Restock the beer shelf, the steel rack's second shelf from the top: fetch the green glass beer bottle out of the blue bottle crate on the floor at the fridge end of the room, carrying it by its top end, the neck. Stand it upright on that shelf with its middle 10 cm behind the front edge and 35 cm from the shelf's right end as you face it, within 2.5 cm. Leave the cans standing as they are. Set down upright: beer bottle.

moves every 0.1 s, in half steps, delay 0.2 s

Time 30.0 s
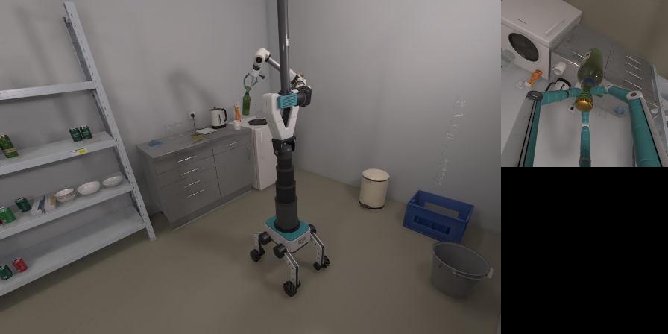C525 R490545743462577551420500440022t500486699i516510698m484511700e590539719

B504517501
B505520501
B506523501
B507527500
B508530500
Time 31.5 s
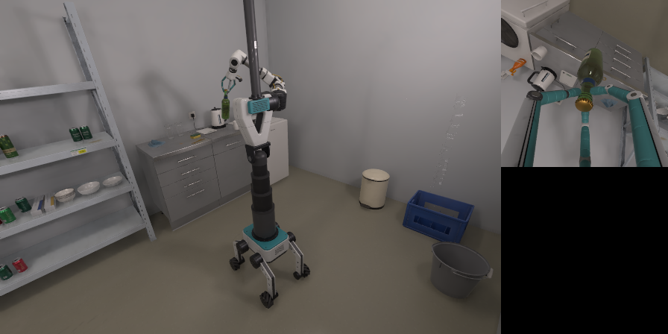C525 R444545724461577551420500440022t500486699i516510698m484511700e543538700

B516563502
B516565502
B517566502
B517568502
B518570502
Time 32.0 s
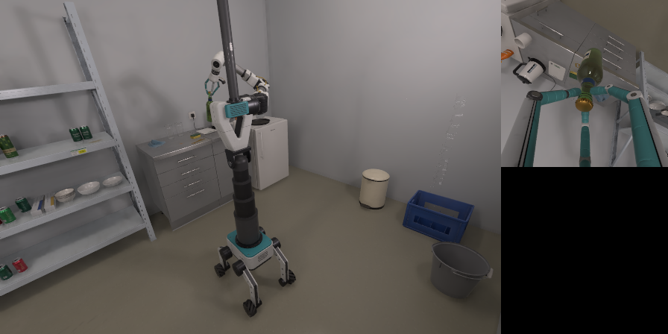C525 R416545712461577551421500439022t500486699i516510698m484511700e512538687

B518572501
B518573501
B518574502
B519575502
B519576502
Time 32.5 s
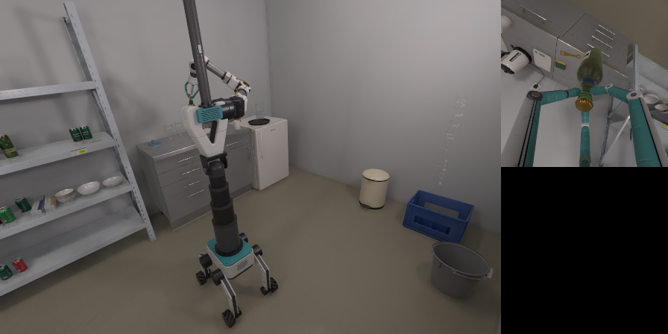C525 R377546695461577551421500439022t500486699i516510698m484511700e477539673

B519577502
B519578502
B519578502
B519577502
B519577502
